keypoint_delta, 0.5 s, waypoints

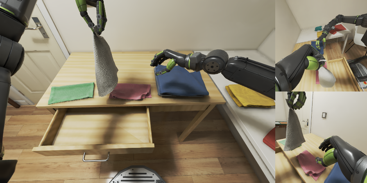R 82 318 416, -64 76 8, -38 -41 83, 33, tips 15 23 125, 21 70 125, 4 71 125, -13 71 122, -28 72 110. L -137 150 406, 13 90 -41, -97 4 -23, 0, tips 14 -41 124, 22 -53 127, 1 -50 127, -12 -47 122, -28 -49 110. Base. Head 0 49. Camera 1345, 0 75 66, 100 0 0

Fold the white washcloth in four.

R494514494494496495494492504t500500500i500500500m500500500r500500500l500501500 L514500485467505511468506501t506463479i498523489m504513492l500500500 B500500500 E499500
